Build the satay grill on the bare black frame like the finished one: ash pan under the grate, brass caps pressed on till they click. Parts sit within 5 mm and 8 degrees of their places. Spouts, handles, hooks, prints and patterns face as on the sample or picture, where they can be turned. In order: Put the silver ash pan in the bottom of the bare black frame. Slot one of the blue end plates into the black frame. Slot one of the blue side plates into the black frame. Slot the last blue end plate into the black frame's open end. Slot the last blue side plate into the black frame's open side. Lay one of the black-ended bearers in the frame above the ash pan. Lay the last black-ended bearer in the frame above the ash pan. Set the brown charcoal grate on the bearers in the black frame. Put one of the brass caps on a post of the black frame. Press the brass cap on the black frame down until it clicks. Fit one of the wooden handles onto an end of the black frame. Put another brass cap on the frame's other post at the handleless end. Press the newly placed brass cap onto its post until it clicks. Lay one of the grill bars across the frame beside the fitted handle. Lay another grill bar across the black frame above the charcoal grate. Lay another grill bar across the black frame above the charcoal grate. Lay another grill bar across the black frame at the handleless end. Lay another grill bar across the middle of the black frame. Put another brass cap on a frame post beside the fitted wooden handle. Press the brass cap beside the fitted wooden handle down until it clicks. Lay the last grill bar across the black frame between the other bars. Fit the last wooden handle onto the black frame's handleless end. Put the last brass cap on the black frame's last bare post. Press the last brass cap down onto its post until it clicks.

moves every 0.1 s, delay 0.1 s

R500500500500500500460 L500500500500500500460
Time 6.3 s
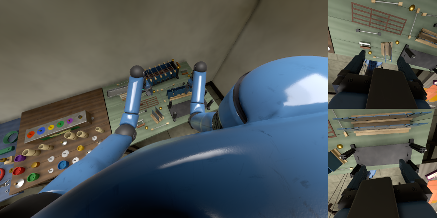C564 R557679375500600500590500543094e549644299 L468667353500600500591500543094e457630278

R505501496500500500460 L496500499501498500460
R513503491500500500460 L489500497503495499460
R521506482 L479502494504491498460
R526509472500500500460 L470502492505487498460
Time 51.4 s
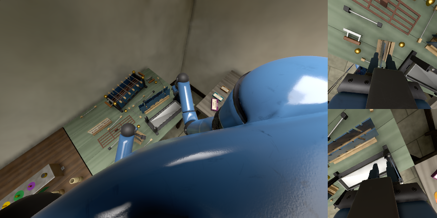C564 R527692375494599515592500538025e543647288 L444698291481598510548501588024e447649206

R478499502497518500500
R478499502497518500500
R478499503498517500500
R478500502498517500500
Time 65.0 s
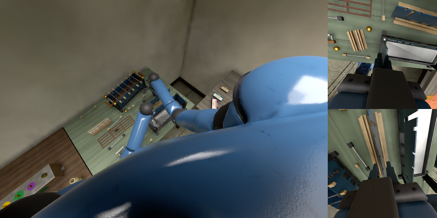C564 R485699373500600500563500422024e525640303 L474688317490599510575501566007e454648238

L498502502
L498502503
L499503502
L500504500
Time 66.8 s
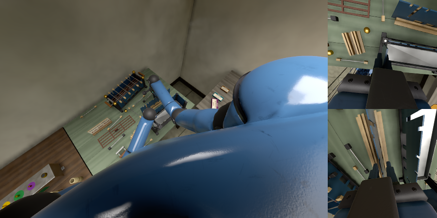C564 R486706373501600500563500422024e525640304 L474699317486598516575500566007e453649234

R500526500 L500529500
R500520500 L500523499
R500514500 L500516499
R500508500 L500508499
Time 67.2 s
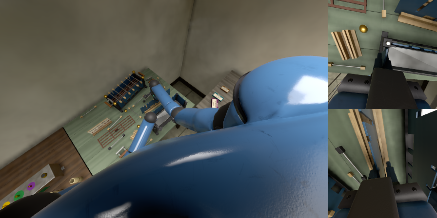C564 R486717373501600500563499423024e524638305 L474712317486598516575500566007e453649233

hold
hold
R500499499500500500476 L500500500500500500510
L500500500500500500508
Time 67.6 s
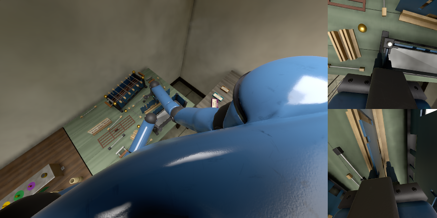C564 R486719373500600500563500423024e524638306 L474714317486598516575500566007e453649233

hold
hold
hold
hold
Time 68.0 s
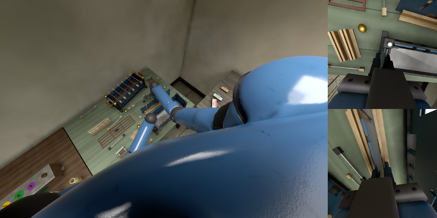C564 R486719373501600500563500423007e524638306 L474714317486598516575500566015e453649233

hold
hold
hold
hold
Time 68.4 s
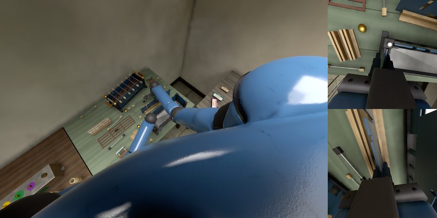C564 R486719373500600500563500423007e524638306 L474714317486598516575500566015e453649233

L500488500
L500475500
L501463500
R501498500 L499457499500501500510
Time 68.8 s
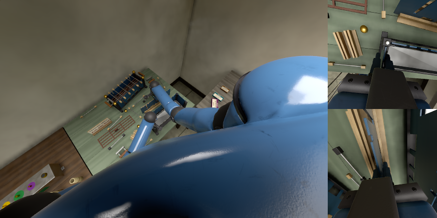C564 R486719373500600500563500423007e524638306 L474707317486598516575500566015e453649233

R500489500 L489465496499507500500
R500477500 L479479492498513500500
R500464498501500501500 L473492490498516499500
R501453495502500501500 L470499489499517499500
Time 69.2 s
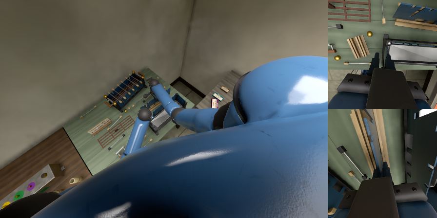C564 R486712372500600500563500422007e524639304 L468694314489598516583500555025e452649230

R503451488504501502500 L470504489499517499500
R505454481506503504500 L471506489498518500500
R508460472506504505500 L471506489498518500500
R511467465506504505500 L471506489498518500500
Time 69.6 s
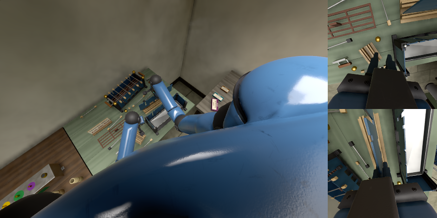C564 R488692366495600508560509421007e530644295 L455696310495599516595500531025e449650223

R513475459504504504500 L470507489498518500500
R514482456502505503500 L470508489498518500500
R514488453500505503500 L470509488498518501500
R515492452499505503500 L470508489498518501500
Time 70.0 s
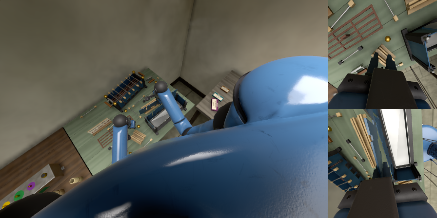C564 R493682348490599514554517418007e539649278 L442699305500599513600499504025e449650219

R516495451498506502500 L470508489498518501500
R515497451498506502500 L470508489498518501500
R515498450498505502500 L470509489498518501500
R516499450497505501500 L470509489498518501500
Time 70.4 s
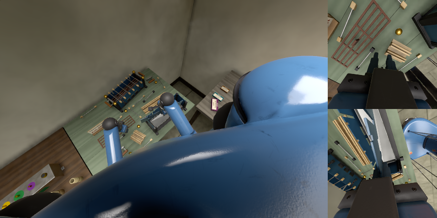C564 R500680326488598513546517413007e551650261 L428703300503599510597500476025e449650218

R516499450496506500500 L470508489498518501500
R516499451494505498500 L470508489498518502500
R515499456493504496500 L469509489498518502500
R513499463492503495500 L469509490498518502500
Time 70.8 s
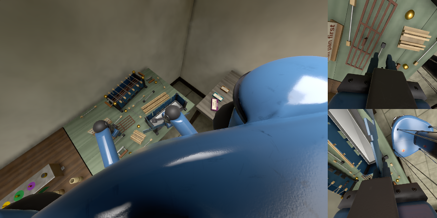C564 R507680305490599507539510409007e565646247 L415707295504600506587500450025e449650220

R509499474493502495500 L469509490498518502500
R505499485495502495500 L469509489498518502500
R502499493 L469509489498518502500
L470508489498517502500
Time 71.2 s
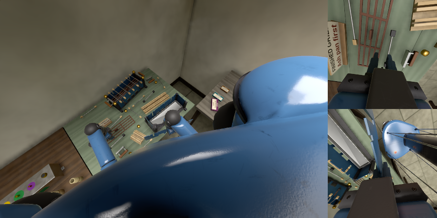C564 R511679295497600499536500407007e571644246 L401711291503600503570500428025e446650224

R500500499 L473507490499516502500
L477506492499514502500
L483505494499510502500
L489503496499506501500
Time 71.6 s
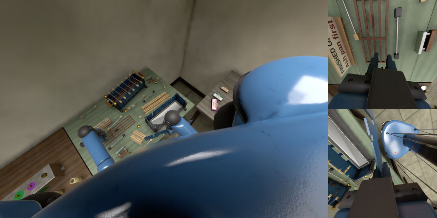C564 R511680295497600499536500407007e571644246 L390715287501600500552500414025e443650227

L494501498500503500500
hold
hold
hold
B501497503
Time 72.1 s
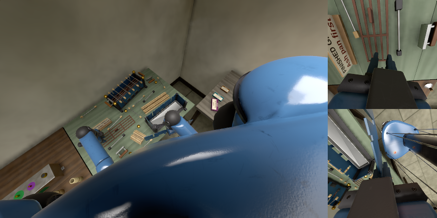C564 R511680295497600499536500407007e571644246 L387715286501600500548500412025e442649228

B504487513
B509474527
B514461540
B517452549
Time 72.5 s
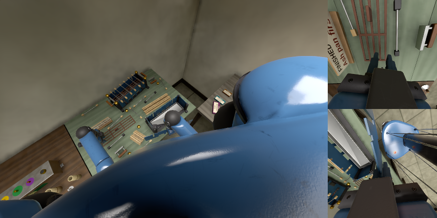C564 R512679296498600499536500407007e572644246 L388716287501600501548500412025e442650230

B519446555
B521444558
B521446557
B518452552
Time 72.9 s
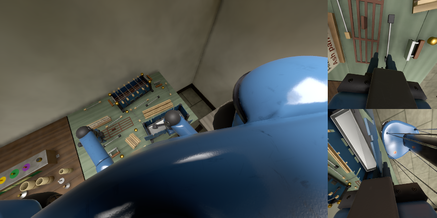C564 R510680295497600499536500407007e568644242 L386715286500600500548500412025e438650227

B515461544
B511471532
B506483518
hold
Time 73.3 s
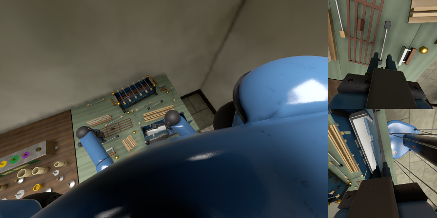C564 R511680294497600498536500407007e570644244 L387715285501600500548500412025e440649227

hold
hold
hold
hold
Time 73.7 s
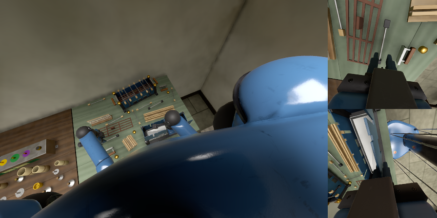C564 R511680295498600499536500407007e572644247 L388715286501600500548500412025e443650229

hold
hold
hold
hold
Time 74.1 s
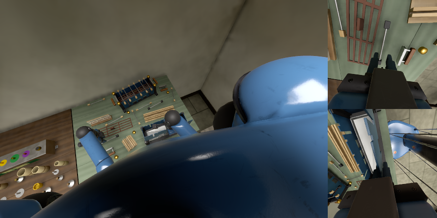C564 R511680294497600499536500407007e571644245 L387715285501600500548500412025e441649228

hold
R498505499
R498512499
R499513499
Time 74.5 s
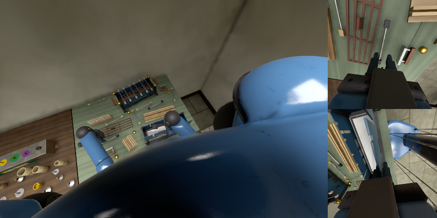C564 R511682295498600499536500407007e572644247 L387715286501600500548500412025e442650229

R499509499
R499504499
hold
hold
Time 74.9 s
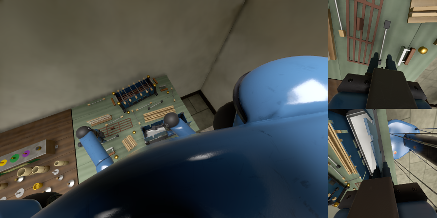C564 R510685294497600499536500407007e572643246 L387715286501600500548500412025e442649228

hold
hold
hold
R500499500
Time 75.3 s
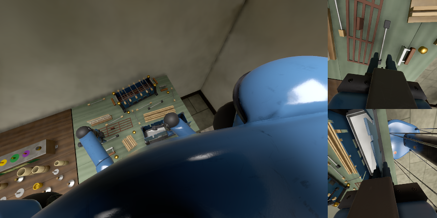C564 R510685294497600499536500407007e573643246 L387715286501600500548500412025e442649228

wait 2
R500500500
R502502501
R503503502
R502502501
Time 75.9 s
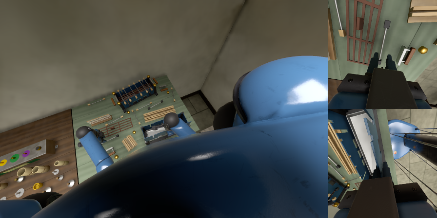C564 R510686294497600499536500407007e573643246 L387715286501600500548500412025e442649228

R500502500
R499502500
R500502500
R502503500
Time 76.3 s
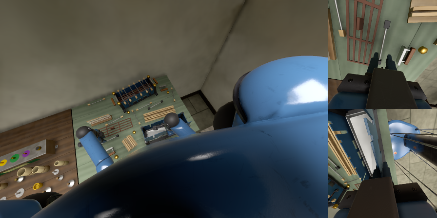C564 R511688295497600499536500407007e573643245 L387715286501600500548500412025e442649228

R504503500
R503502500
R501502500
R500502500
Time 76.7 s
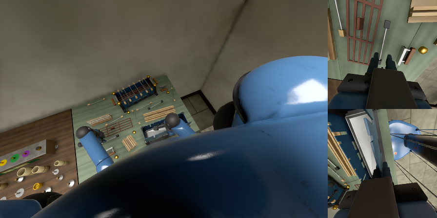C564 R512689295497600499536500407007e573643244 L387715286501600500548500412025e442649228

R500502500
R500503500
R500504499
R499503499
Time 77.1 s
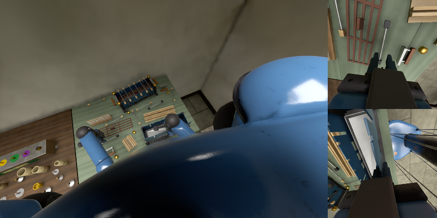C564 R511691295497600499536500407007e573643244 L387715286501600500548500412025e442649228

hold
hold
R500500500
R500507500501500498500
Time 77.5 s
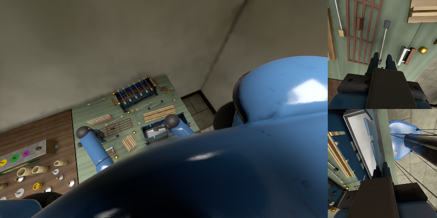C564 R511692295497600499536500407007e573643244 L387715286501600500548500412025e442649228

R499516499502500497500 L500501500
R499524499501500498500 L500510500
R500529500 L499520501500501501500
R500531500 L499526501
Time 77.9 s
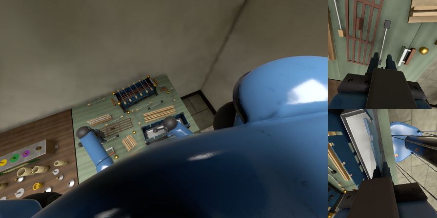C564 R511699295501600500536500407007e574643246 L387717286501600500548500412025e442649229

R500531500 L500527501
R500525500 L500523500
R500517500 L500516500
R500508500 L500508499
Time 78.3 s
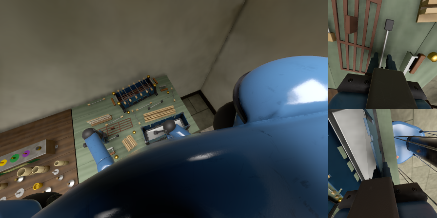C564 R511713295501600500536500407007e573643246 L387729286500600500548500412025e440649230

hold
L500500500
R500500499500500500510 L500500500500500500475
R500500499500500500508
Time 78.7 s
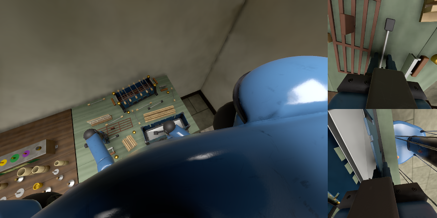C564 R511715295500600500536500407007e573643246 L387731286500600500548500412025e440649231

hold
R500500500 L500499500
hold
hold
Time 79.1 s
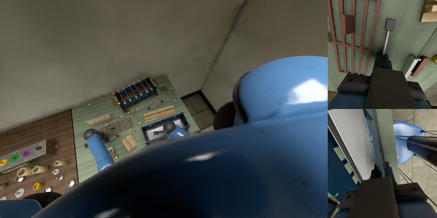C564 R511715295500600500536500407015e573643246 L387731286500600500548500412007e440649231

hold
hold
R500489500 L502489500
R500476500 L505478500500498500500
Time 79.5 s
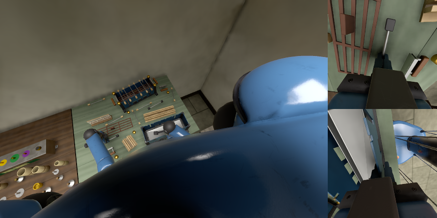C564 R511715295501600500536500407015e573643246 L387730286500600500548500412006e440649231

R500463500 L517472501500493500500
R500456502500500499510 L529469503500488500500
R495459512500499499500 L537471503500484500500
R489468526500498500500 L539475504500483499500
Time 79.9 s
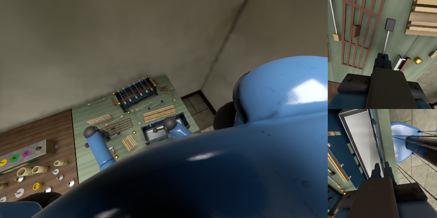C564 R511698296501600501536500407015e574643246 L396717287499600500559501419006e445650226

R484483538500497500500 L540479504500483499500
R481497546500497500500 L540481505500482499500
R480505549500497500500 L539482505500482499500
R480508548500496500500 L540483504500483499500
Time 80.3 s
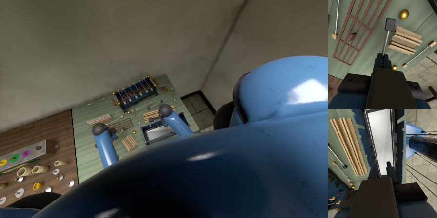C564 R503692313500600500540500408025e559648254 L414708289499600500578501438006e450650218

R480509547500496500500 L541484504500483499500
R481510546501496500500 L541484504500482500500
R481512546501496500500 L541484504500482500500
R480514546501497500500 L540486504500483499500
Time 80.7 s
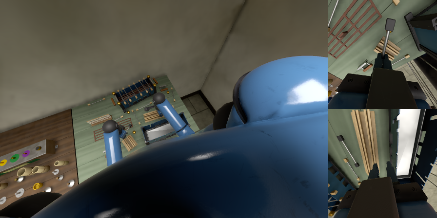C564 R494697334501600500546500411025e544650270 L432701291499600500592501461006e451650214

R480516545501497500500 L540487504500483499500
R481518545500497500500 L540487504500482499500
R482521544500497501500 L540487505500482499500
R483525540501497501500 L540488505500483499500
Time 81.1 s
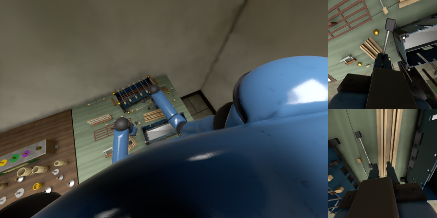C564 R486705354501600500550499414025e532647287 L449695292499600500599501487006e449650213

R486528532501497501500 L541489504500483499500
R490528523 L541491505501482499500
R494523513501499500500 L541494504500482500500
R497517505 L540498504500483500500
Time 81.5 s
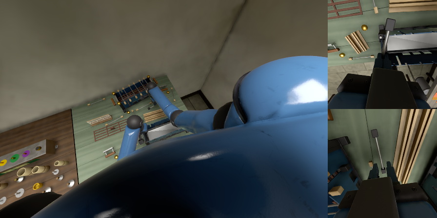C564 R481717367500600500553499415025e524640301 L467690294499600500599501514006e448650218

R499509500 L536505504500485499500
R500503499 L530511503500488499500
L518514502500492499500
L508513501
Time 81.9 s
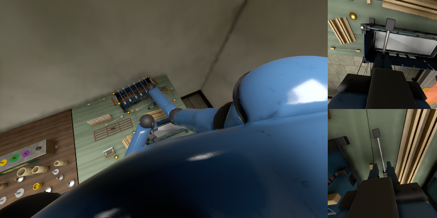C564 R480720368500600500554500416025e522639304 L481693295499600500594501534006e449650224

L502508501
hold
hold
hold
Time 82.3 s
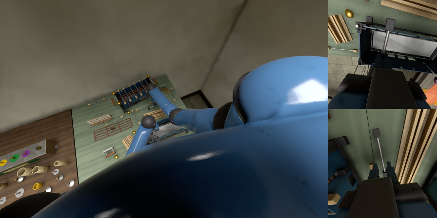C564 R480720368500600500553500415025e522639304 L482696296500600500594500535006e450650224

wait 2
L500504499
L499509499
L499510499
L500509500
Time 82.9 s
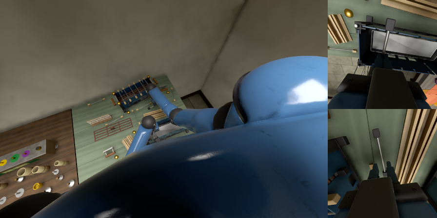C564 R480720368500600500553500415025e522639304 L482698295500600499594500535006e449650223

L501511500
R500500500 L501515500
R501506500 L500522500
R501514500 L500528500
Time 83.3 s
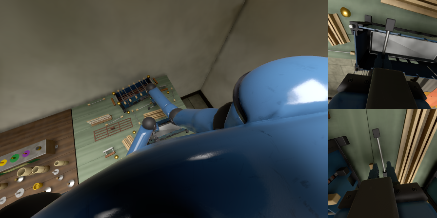C564 R480720368500600500553500415025e522639304 L482704295500600500594500535006e449650223

R501519500500500501500 L500525500501499500500
R500519500 L500518500501497500500
R500515500 L500513500500497500500
R500510500 L500509500500497500500
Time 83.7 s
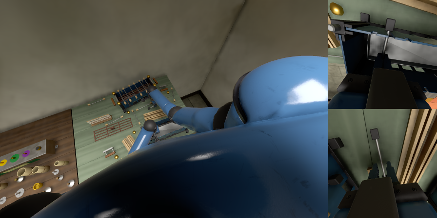C564 R480728368500600500553500416025e521637306 L482715295500600500593500537006e449650223

R500505500 L500504500500497500500
R500501500
hold
R500500499500500500475 L501500499500499500510
hold
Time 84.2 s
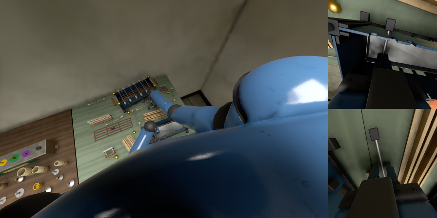C564 R480731368500600500554501416025e520636308 L482717296500600500592500539006e449650223

hold
R501499500 L500500500
hold
hold
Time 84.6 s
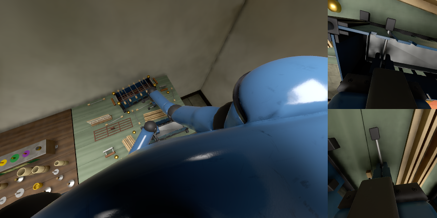C564 R480731368500600500554501416007e520636308 L482717295500600500592500540016e449650223

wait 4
R500499501
hold
hold
hold
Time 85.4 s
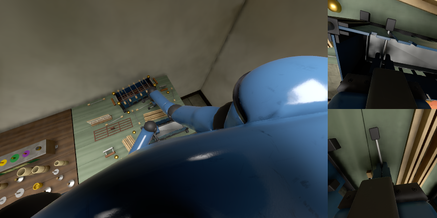C564 R480731368500600500554501416007e519636308 L482717295500600500592500540016e449650223

R500489499 L500489500
R500476499500499500500 L499476500500500500517
R504465495500496500500 L496465500501502500500
R509457491500493500500 L491458501501505501500
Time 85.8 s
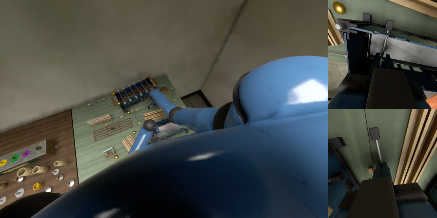C564 R481724368499600500555501416007e521638305 L482710295500600500592500540017e449650222

R515457485499489499500 L481460503502510502500
R519461480499486499500 L471467505504514502500
R521469477500483500500 L467478506505516501500
R522476476500482500500 L466487507505517501500
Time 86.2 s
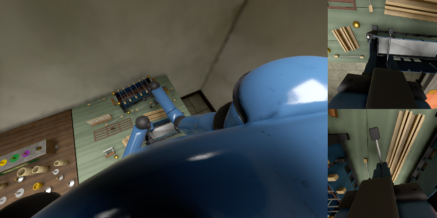C564 R487705361499600501569501427007e529644294 L472694297499600505597500524033e448650220

R522481476499482499500 L466494507505517501500
R523485476499482499500 L466498507505516501500
R523488476500482500500 L467501507506516501500
R523490476500483500500 L467503507506517501500
